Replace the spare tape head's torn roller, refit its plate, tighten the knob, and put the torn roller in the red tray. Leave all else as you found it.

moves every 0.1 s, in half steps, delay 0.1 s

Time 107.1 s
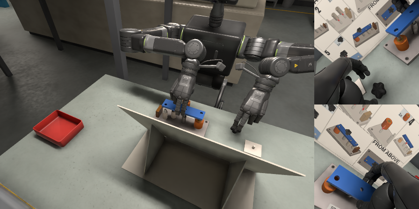C543 R529621373500600501456500410038t515520624i523573625m506573625r490543556l478542551e472580439 L584627363500600500559500581053t515487624i524419625m507419625r490460566l478461560e677575394

hold
hold
hold
hold
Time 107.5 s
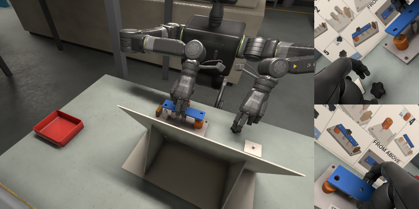C543 R529622373500600500456500410038t515520624i523573625m506573625r490543556l478542551e472580438 L584627363500600500559500581053t515487624i524419625m507419625r490460566l478461560e677575394

R495498504 L498496503
hold
L498496503
hold
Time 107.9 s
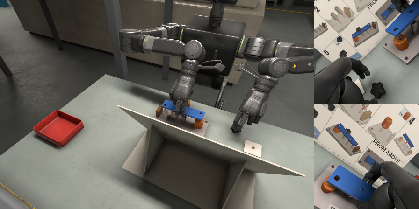C543 R528622374500600500456500410038t515520624i523573625m506573625r490543556l478542551e472580439 L583627363500600500559500581053t515487624i524419625m507419625r490460566l478461560e677575394

hold
R502502501
R502508501
R499510502
R496506502
